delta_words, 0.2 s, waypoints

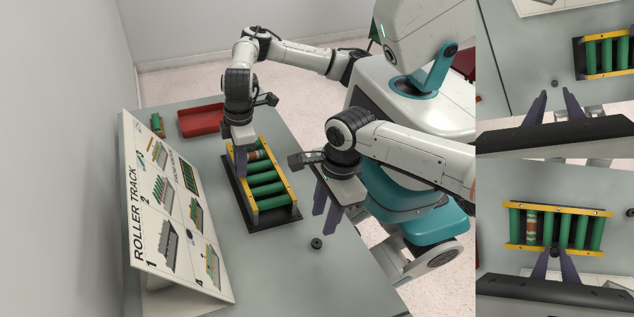R -9 608 589, 0 100 0, 23 0 -97, 26. L 175 585 403, 0 100 0, -28 0 96, 42. Base. Camera 1495, -2 70 72, 100 3 0

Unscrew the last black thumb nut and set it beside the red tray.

R right 0 ccw 27 close 26 L right 0 B500500500
